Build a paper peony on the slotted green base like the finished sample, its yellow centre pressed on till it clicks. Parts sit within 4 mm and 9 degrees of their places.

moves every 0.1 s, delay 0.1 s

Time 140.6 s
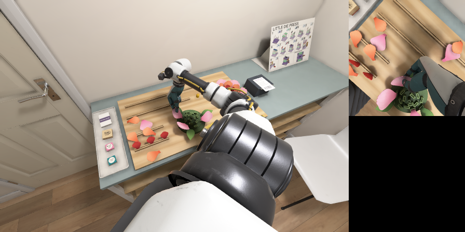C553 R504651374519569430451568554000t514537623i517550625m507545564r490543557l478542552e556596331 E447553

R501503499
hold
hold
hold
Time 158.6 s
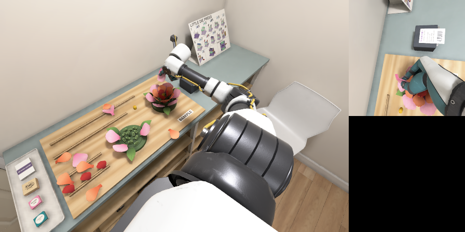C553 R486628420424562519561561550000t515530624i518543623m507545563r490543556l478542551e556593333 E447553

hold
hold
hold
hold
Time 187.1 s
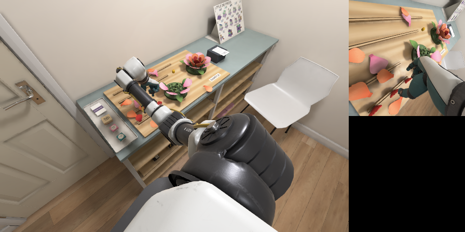C553 R466647394512596475528521594040t515509624i515584625m506544574r490540566l479539560e498613317 E447553

R474507494511473483500
R476511493510475483500
R480516494509479485500
R489522496505487491500
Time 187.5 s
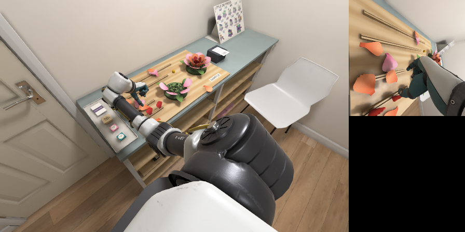C553 R457651393540592498495504600040t515509624i515584625m506544574r490540566l479539560e491615308 E447553

R496521498502495497500
R501512499
hold
hold
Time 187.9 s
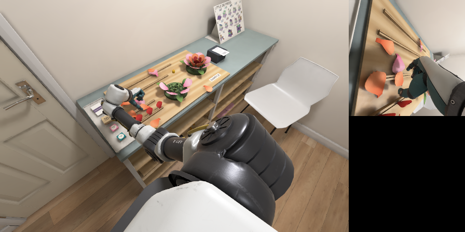C553 R455658392545589504487502599040t515509624i515584625m506544574r490540566l479539560e490616307 E447553

hold
hold
R500499498503500499500
R500502498504500499500
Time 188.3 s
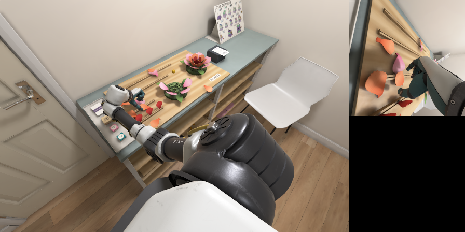C553 R455658393545589505487500599040t515509624i515584625m506544574r490540566l479539560e490616306 E447553

R500506497503500499500
R500508498
R500509499501501500500
R501508499
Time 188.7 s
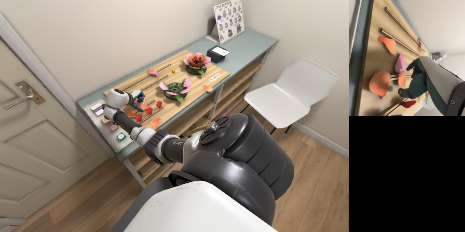C553 R455662392546589508488498599040t515509624i515584625m506544574r490540566l479539560e490617305 E447553

hold
hold
R500498499
Rt500507500i500495500
hold
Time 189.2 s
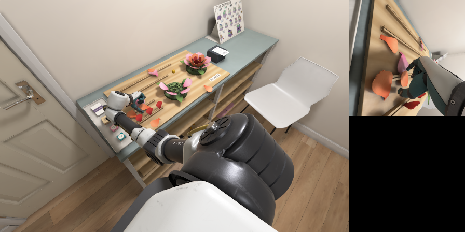C553 R455663392546589508488498599038t515511624i515583625m506544574r490540566l479539560e490617305 E447553

Ri500495500
Rt500504500i500495500
hold
Rt500501500i500498500m500500499r500500499l500500499
Rm500500498r500500498l500500498
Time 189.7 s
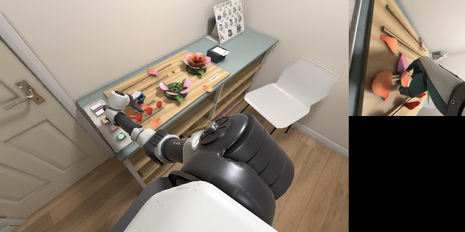C553 R455663392546589508488497599031t515515624i515578625m506544573r490540565l479539558e490617305 E447553

Rt500503500i500497500m500500497r500500497
Rl500500498
Rm500500498
Rt500504500r500500499
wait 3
R500494499
R500486499
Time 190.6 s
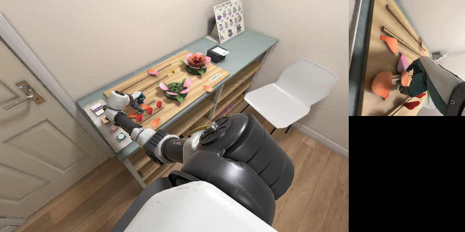C553 R455663392546589508488498599029t515517625i515577625m506544571r490540563l478539557e490617305 E447553

R502476500i500496500
R504467501
R509460505
R514457509
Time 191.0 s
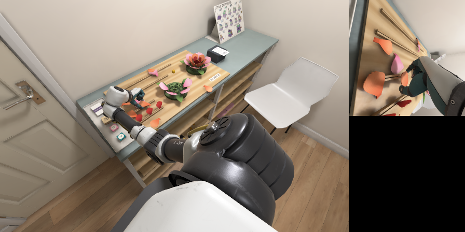C553 R456653393545589508488497599028t515517625i515576626m506544571r490540563l478539557e491616307 E447553

R517460511
R516465510
R512475507
R505487502t500504499i500496499
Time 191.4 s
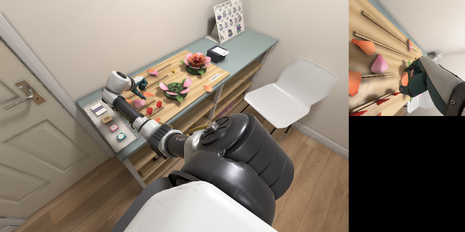C553 R462638398545589508488497599028t515517625i515576626m506544571r490540563l478539557e494615312 E447553

hold
hold
R500498499
R502498501499499501500
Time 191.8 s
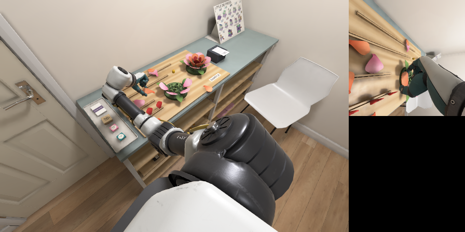C553 R463637398546589508488498599027t515518624i514575625m506544571r490540563l478539557e494615312 E447553

R508497509496495505500
R516496518492491510500
R522494525489488514500
R525493527488486516500
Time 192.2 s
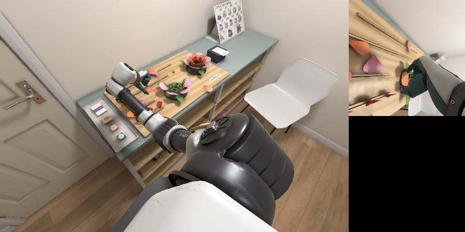C553 R467637403537593504480504598026t515518624i514575625m506544571r490540563l478539557e504613320 E447553

R526492525488485517500
R526492522488485517500
R525491519489485518500
R526492517489486518500
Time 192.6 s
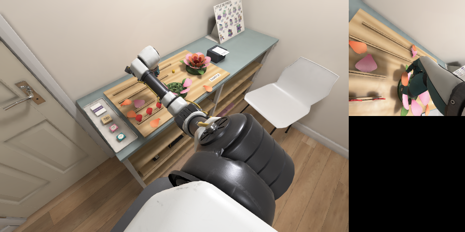C553 R476635413515599493458513590026t515518624i514575625m506544571r490540563l478539557e525605332 E447553

R528493514490487519500
R529495511491488520500
R530497508493489521500
R530501506494491522500
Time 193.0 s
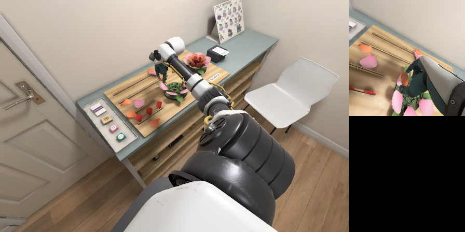C553 R486633419492598480439511579026t515519624i515575625m506544571r490540563l478539557e544592339 E447553

R528511503496494520500
R524521501498496516500
R513525499499498510500
R502523498
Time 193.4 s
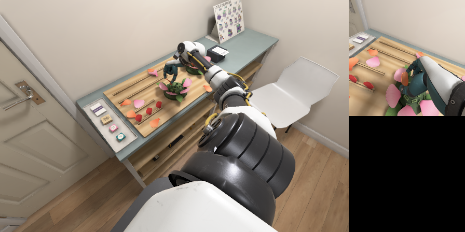C553 R496639420470592474431498573026t515519624i515574625m506544570r490540563l478539557e550588339 E447553

R496514497
hold
hold
hold
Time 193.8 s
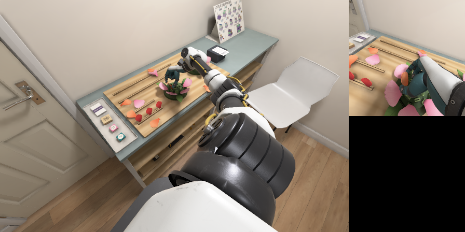C553 R496644420468591474431497573025t515519624i515574625m506544570r490540563l478539557e548590339 E447553

hold
hold
R500497498
hold
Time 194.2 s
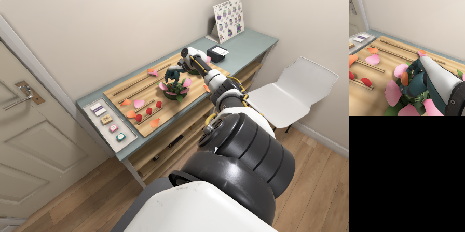C553 R495644420468591474431497573025t515519624i515574625m506544570r490540563l478539557e548590339 E447553

hold
R500498497
hold
hold
R500500497
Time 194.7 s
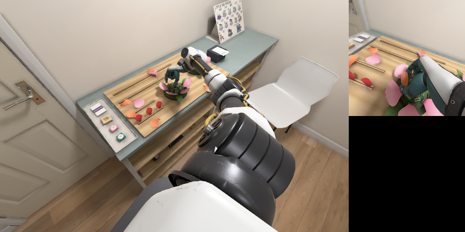C553 R495644420468591474431497573025t515519624i515574625m506544570r490540563l478539557e549590339 E447553

R499502497500501501500
R499503497
R499502497
R499502498
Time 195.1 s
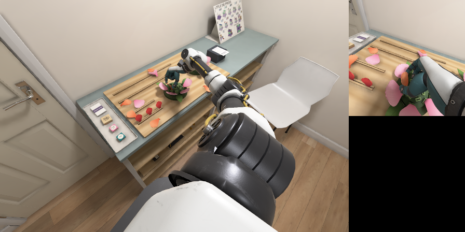C553 R495645420467591474432497573025t515519624i515574625m506544570r490540563l478539557e549590338 E447553

R499502498
R500501498
R500502498
R500503498
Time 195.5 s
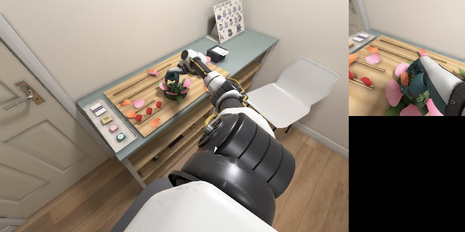C553 R495647420467591474432497573025t515519624i515574625m506544570r490540563l478539557e548591338 E447553

R500503498
R500502499
R500502499
hold
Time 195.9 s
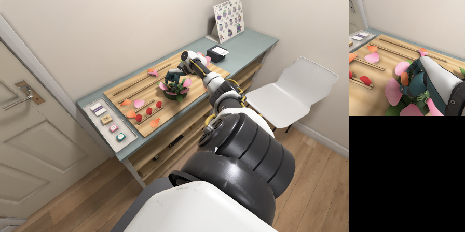C553 R495649420467591474432497573025t515519624i515574625m506544570r490540563l478539557e546591339 E447553

hold
hold
Rt499501500i500499500
Rt501500500i500499500
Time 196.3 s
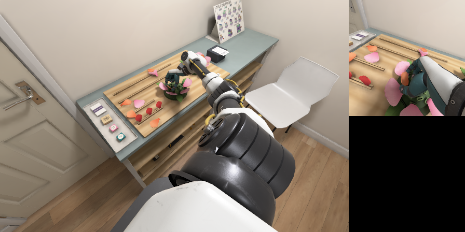C553 R495649420467591474432497573025t515519624i515574625m506544570r490540563l478539557e546592339 E447553

Rt500498500i500502500
Rt500496500i500504500
Rt500489500i500511500m500500501r500500501l500500501
Rt500491500m500500502r500500502l500500502
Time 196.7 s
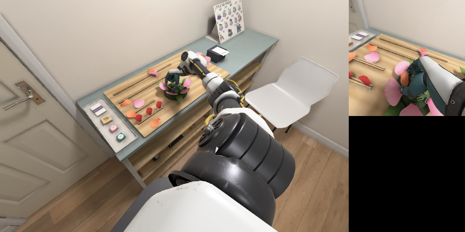C553 R495649420467591474432497573033t515514624i514580625m506544571r490540563l478539557e546592339 E447553

Rm500500503
Rr500500502
Rl501500501
Rm500500501
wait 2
R502487502
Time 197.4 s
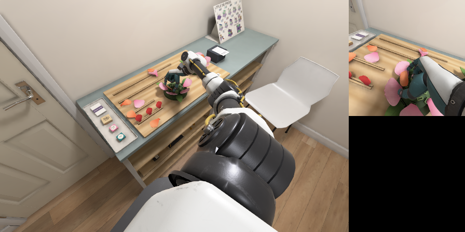C553 R495649420467591474432497573042t515508624i514586625m506544574r490540566l479539559e546592339 E447553

R504475506500500499500
R500464506499501499500
R492461503499504498500
R482472501497511494500
